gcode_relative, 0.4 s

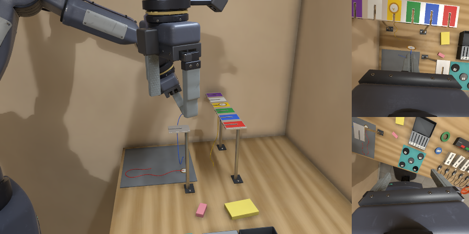R 423 -141 1173, 0 0 -100, 0 -100 0, 110. L 618 143 1014, 38 -17 -91, -42 -91 0, 0. Base. Camera 210 -537 1331, 45 80 -39, 86 -50 -4

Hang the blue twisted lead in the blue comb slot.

T1 G91 G1 X-0.1 Y-0.3 Z0.0
T2 G91 G1 X25.0 Y-57.1 Z20.0 A-4.3 B-9.4 C0.5 S2.3
